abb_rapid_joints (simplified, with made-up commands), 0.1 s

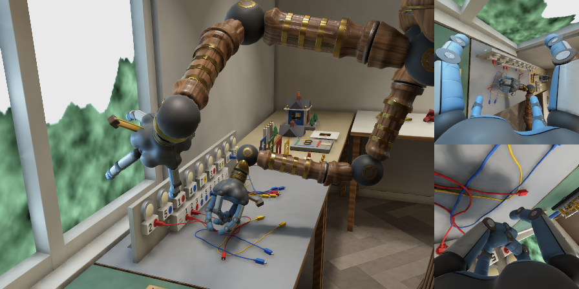R joints -47 18 37 87 25 -81 -62, 679 120 68, 20 62 -76, 22 73 65, 0, tips 0 18 151, 23 0 179, 0 -24 110, -22 0 179. L joints -5 103 112 104 -61 -114 57, 704 455 439, 61 -61 -51, 56 -13 82, 195, tips 0 110 179, 110 0 179, 0 -110 179, -110 0 179. Torso joints 423. Base. Camera 186 1276 747, 37 -88 -29, -93 -38 -3
T_ROB_R: MoveAbsJ [-47.3,17.9,36.6,86.9,24.7,-81.3,-62.2], v10, fine, tool0;
T_ROB_R: g_MoveTo 0.0;
T_ROB_R: Set_thumb [0.0,18.4,151.0];
T_ROB_R: Set_index [22.7,-0.3,178.6];
T_ROB_R: Set_middle [0.0,-24.3,109.6];
T_ROB_R: Set_ring [-22.2,0.1,178.9];
T_ROB_L: MoveAbsJ [-4.8,103.0,111.5,104.3,-61.1,-113.7,57.3], v10, fine, tool0;
T_ROB_L: g_MoveTo 195.4;
T_ROB_L: Set_thumb [0.0,109.7,178.8];
T_ROB_L: Set_index [109.8,0.0,178.8];
T_ROB_L: Set_middle [0.0,-109.8,178.8];
T_ROB_L: Set_ring [-109.8,0.0,178.8];
Set_torso [423.2];
Set_base [0.0,0.0,0.0];

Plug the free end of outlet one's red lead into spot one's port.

T_ROB_R: MoveAbsJ [-43.5,22.0,33.7,81.1,26.7,-88.7,-74.0], v300, fine, tool0;
T_ROB_R: Set_thumb [0.0,22.5,147.7];
T_ROB_R: Set_index [22.7,-0.7,177.7];
T_ROB_R: Set_middle [0.0,-26.2,113.7];
T_ROB_R: Set_ring [-23.0,0.0,179.1];
Set_base [0.2,0.1,0.0];
